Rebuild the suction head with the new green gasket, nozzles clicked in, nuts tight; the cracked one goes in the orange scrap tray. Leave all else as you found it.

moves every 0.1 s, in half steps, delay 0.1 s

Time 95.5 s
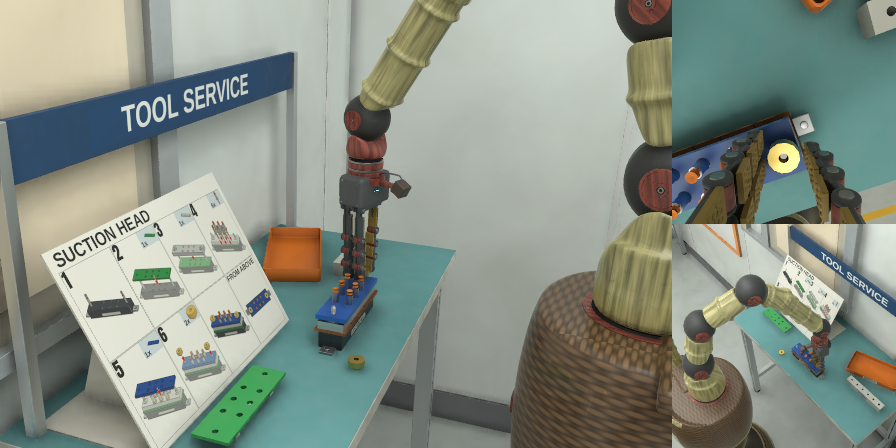C519 R510626552500600500570500572035e561477507

R501496498500624500500
R503498499500624500500
R503498499500624500500
R503496497500624500500
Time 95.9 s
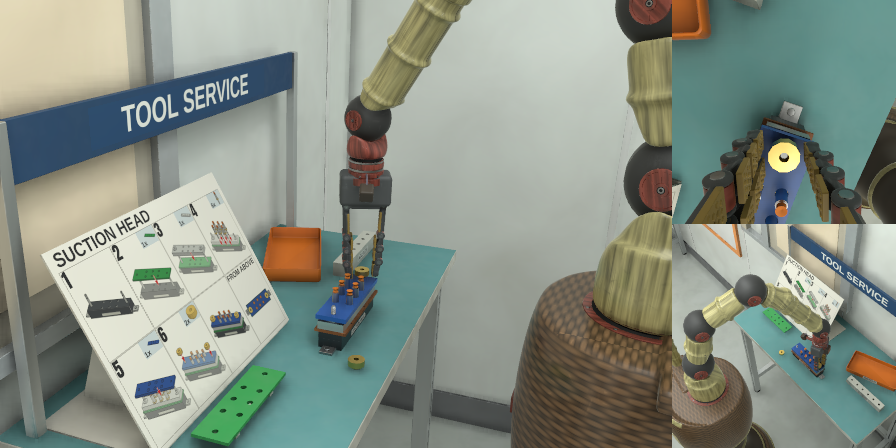C519 R511626552500600500600500491035e561477507

R501496496500624500500
R501496498500624500500
R501498498500624500500
R500498500501626498500
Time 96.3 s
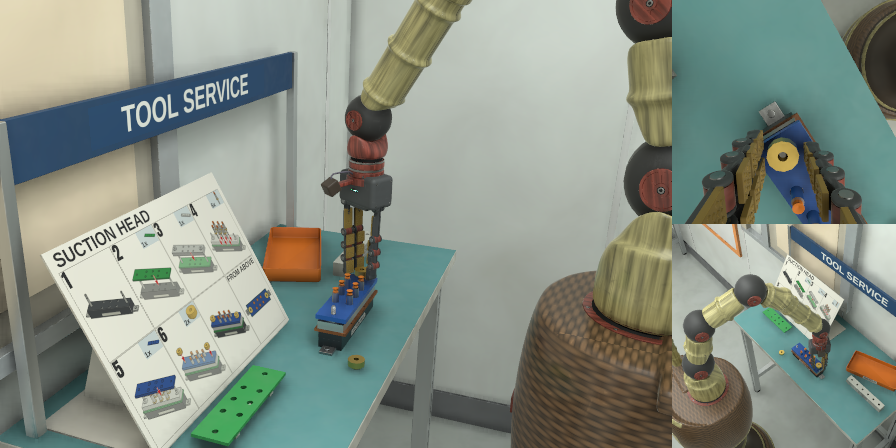C519 R510626551500600500556500417035e561477506

R501498498501610498500
R501496498500566500500
hold
hold
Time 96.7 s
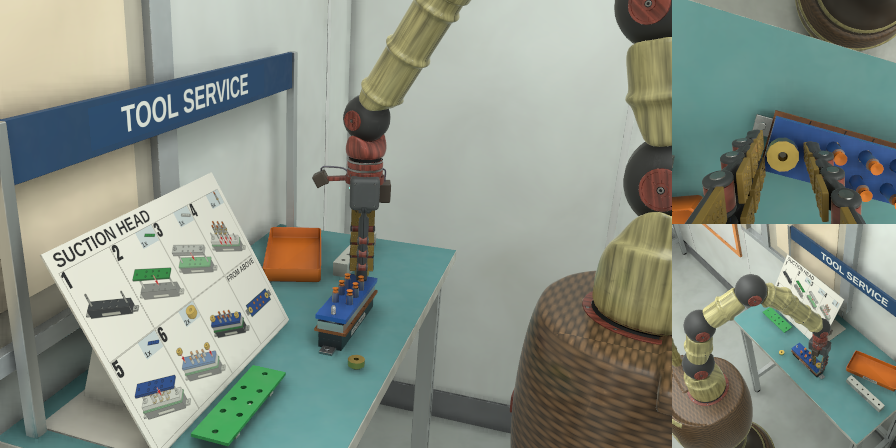C519 R510626551500600500496500400035e561477507

hold
R503498499502500501483
hold
R501496498
R500496500
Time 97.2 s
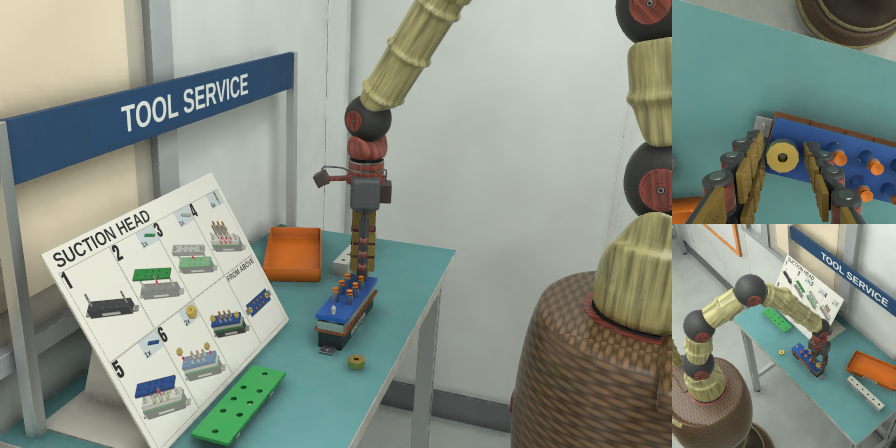C519 R510626551500600500496500400035e561477506

hold
hold
hold
hold
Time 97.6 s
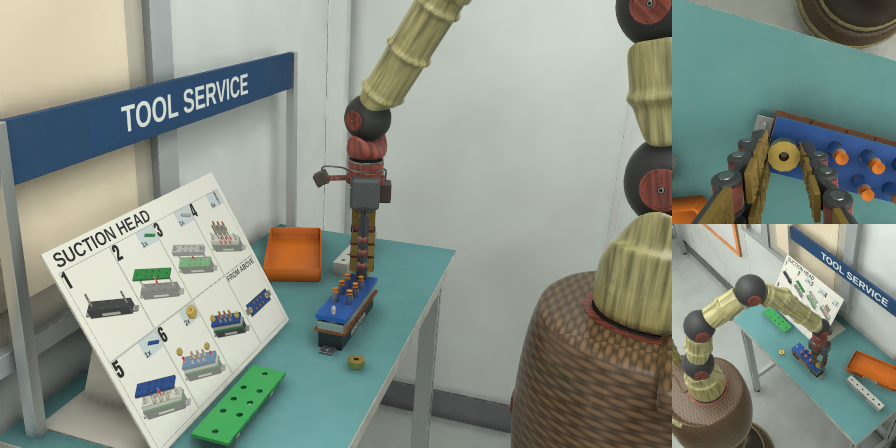C519 R510626552500600500496500400026e561477506

hold
hold
R501496496498484499500
R503496497498442499500
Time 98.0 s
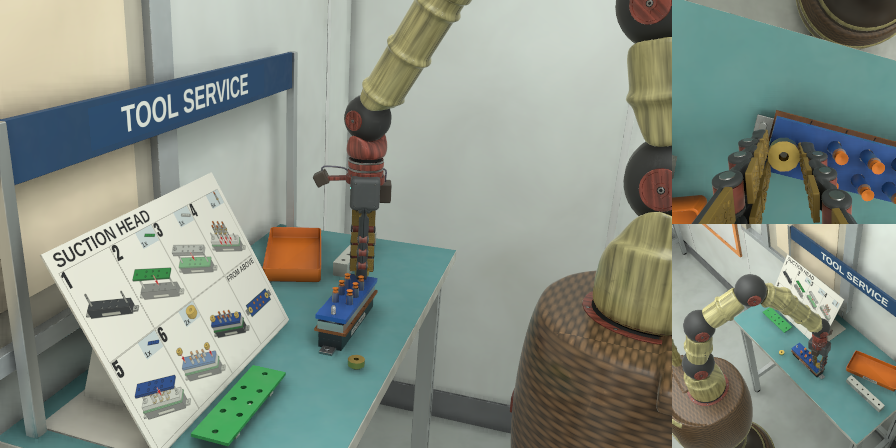C519 R510626552500600501496501400026e561477506

R501496498500402500500
R501496498500382500500
R501496498500378500500
R501496498499378502500
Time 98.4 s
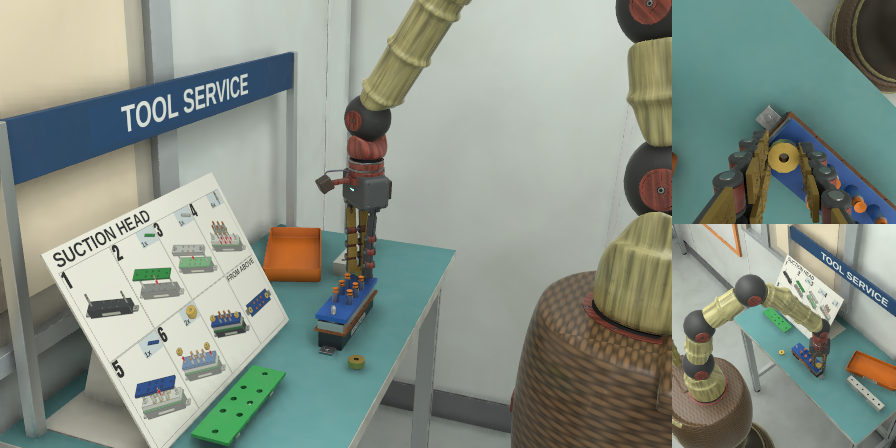C519 R511626552500600500552500415025e561477506

R501496498497378501500
R501496498498378499500
R503496499500378500500
R503496499500378500500
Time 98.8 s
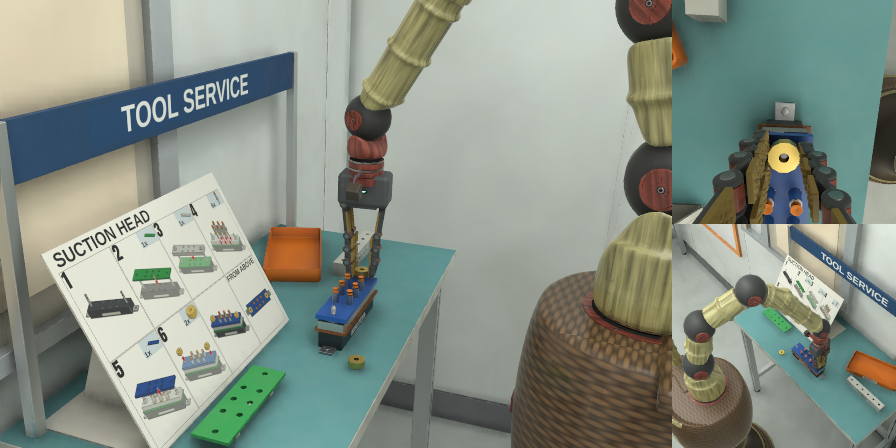C519 R510626552500600500599500485025e561477507

R503496499500378500500
R503496499498380499500
R503496499498380499500
R503496499500378500500
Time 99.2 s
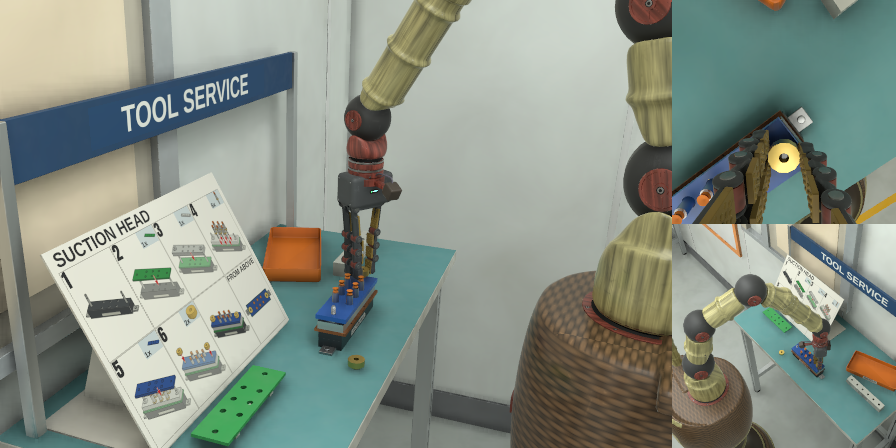C519 R510626552500600500575500566025e561477507

R503496499500378500500
R502496501500378500500
R500496500498378499500
R500496500498378499500
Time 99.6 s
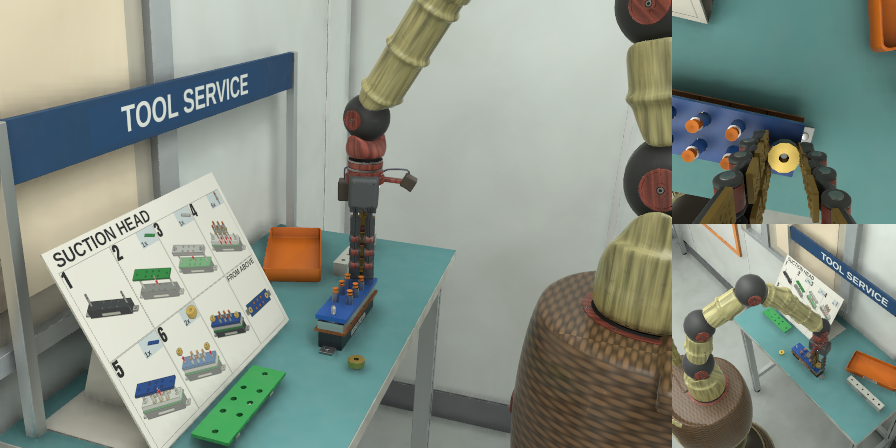C519 R510626552500600500498500600025e561477506

R500496500497378501500
R500496500499378502500
R500496500499380502500
R500496500500380500500
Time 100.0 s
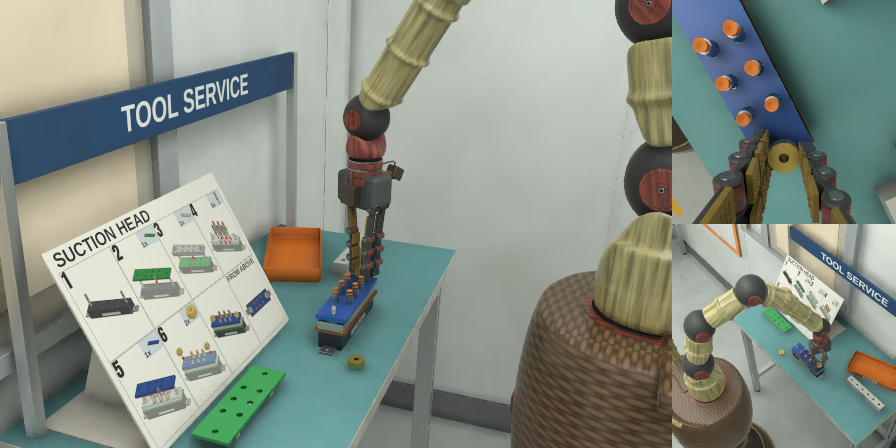C519 R510626551500600500422500563025e561477507

R500494500500378500500
R500494500499378502500
R500492500499392502500
R500494500500436500500
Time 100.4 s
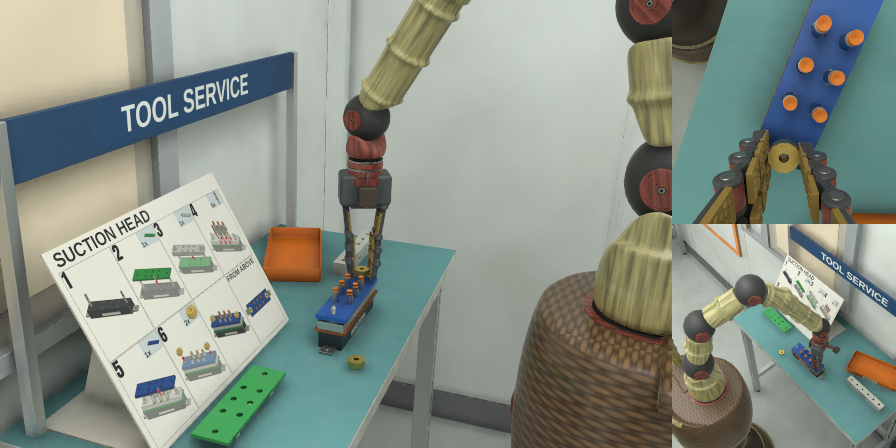C519 R510626551500600500402500481025e561477506

hold
hold
R501484498
R496470501499502502500
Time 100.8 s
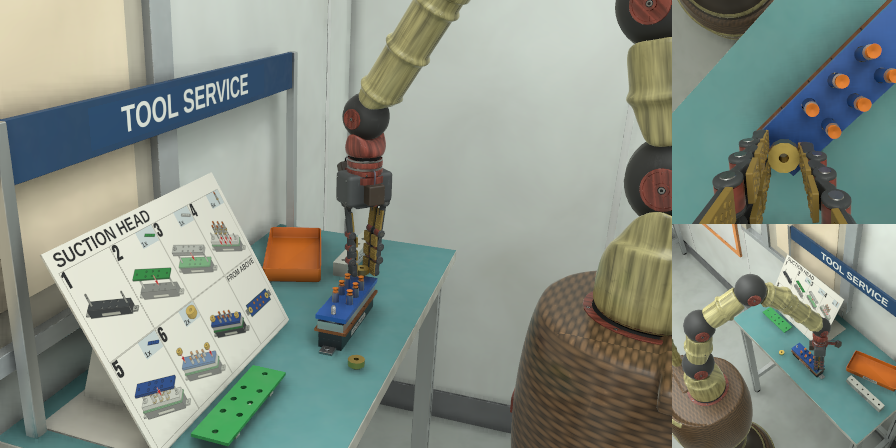C519 R510626551501600500411501454025e561476506

R481464506499516502500
R462470512500534500500
R435496522501554498500
R418526531500568500500
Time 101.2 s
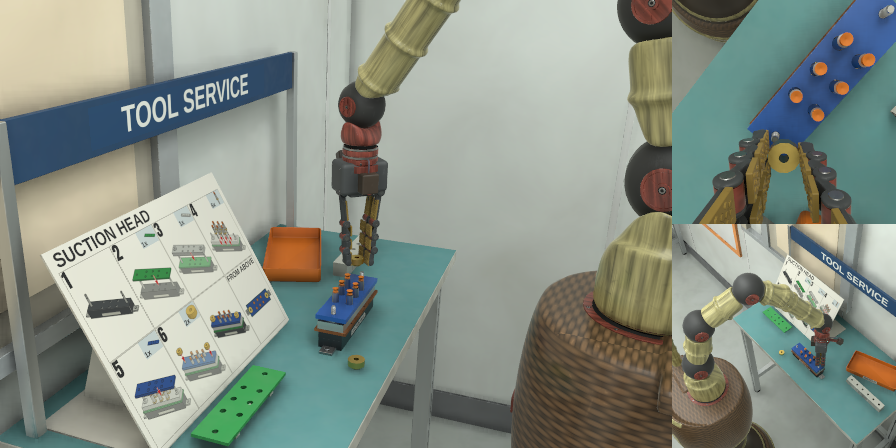C519 R506620553500600500407500464025e561475505

R432564528502576501500
R456584517501574503500
R484582505501558503500
R496560501503540503500
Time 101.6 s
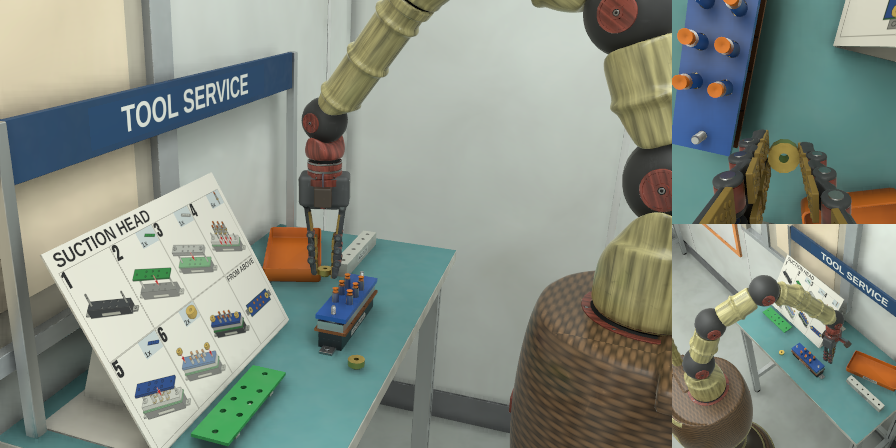C519 R492632558501600499401502514025e549487512

R501538498503522503500
R503526499502510501500
R502512501500504500500
R500504500
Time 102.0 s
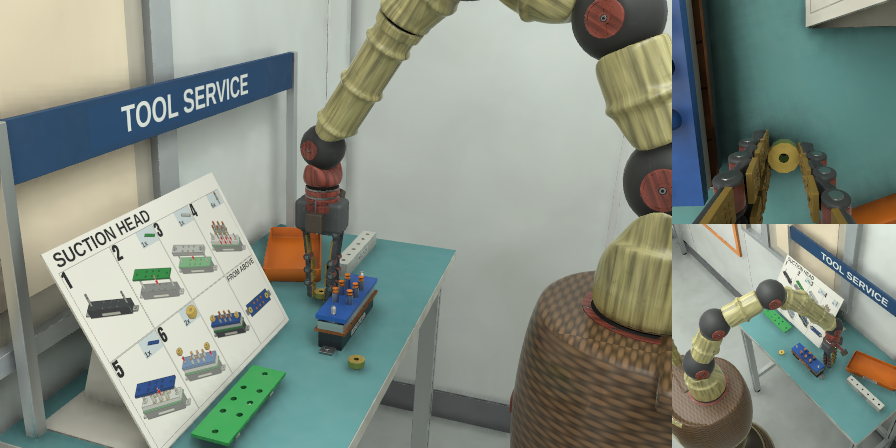C519 R491642558500600500406500533025e545493515

hold
hold
R503496499
hold
hold
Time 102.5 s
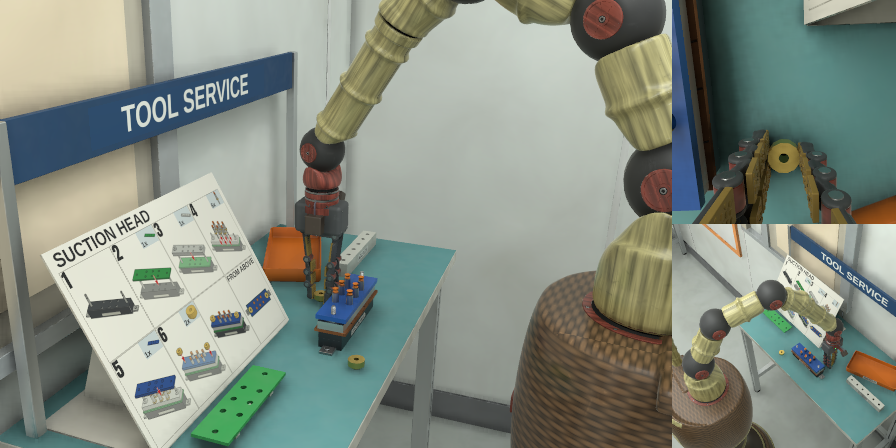C519 R491642558500600500406500534025e545494515

hold
R501496498500500500513
hold
hold
hold
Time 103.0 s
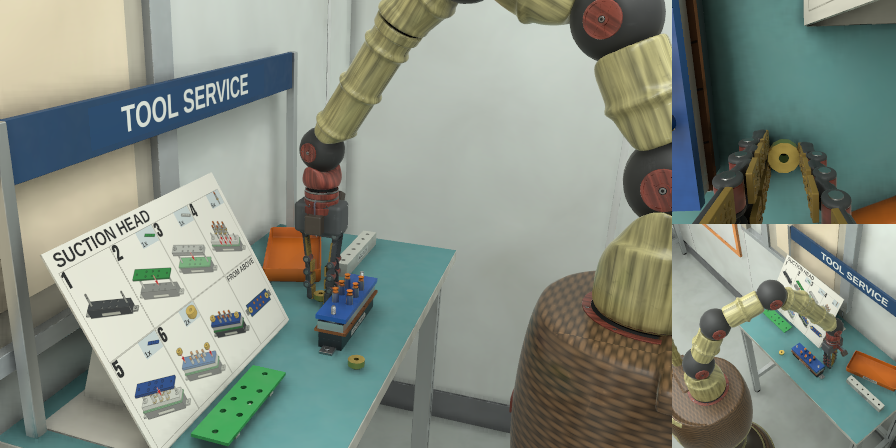C519 R491642558500600500406500534025e545493515

hold
R502498501
R502492501
R503476499
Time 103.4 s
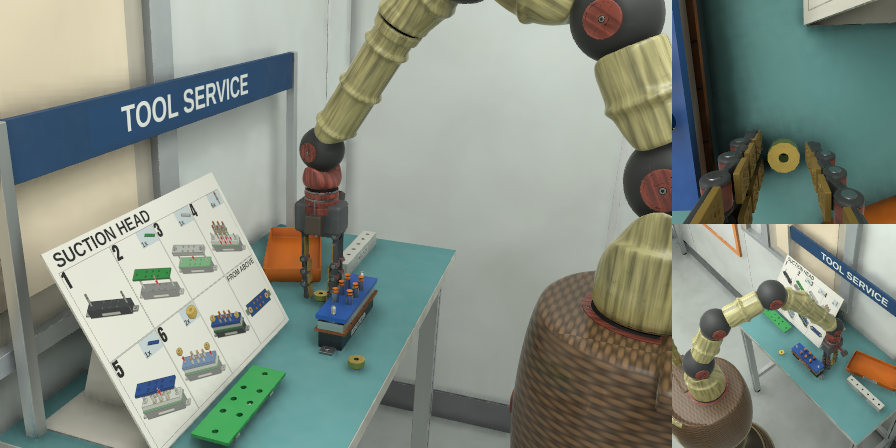C519 R491642559500600500406500534038e545493515

R503454499
R503434497
R503430499
R501442498
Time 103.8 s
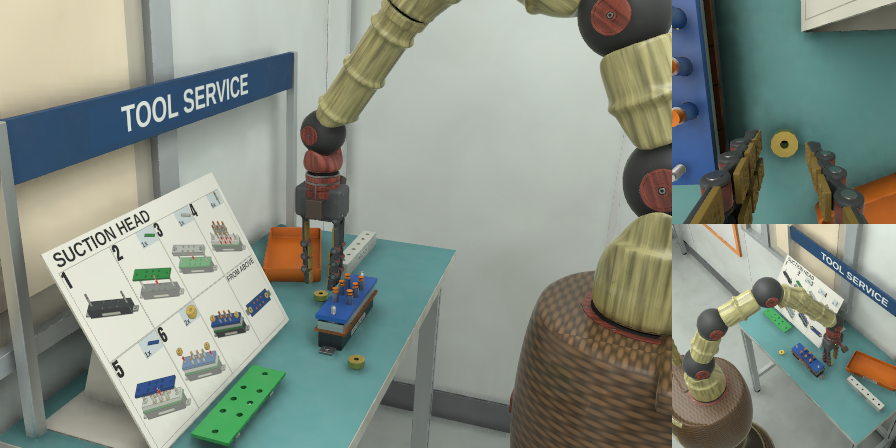C519 R491633558500600500406500534038e548489513

R500460500
R500480500
hold
hold
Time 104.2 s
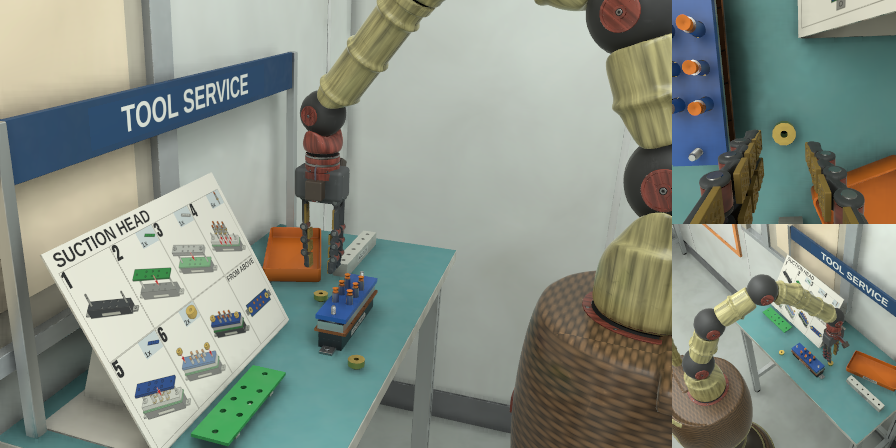C519 R491626558500600500406500534038e550484511

hold
hold
hold
R503496497
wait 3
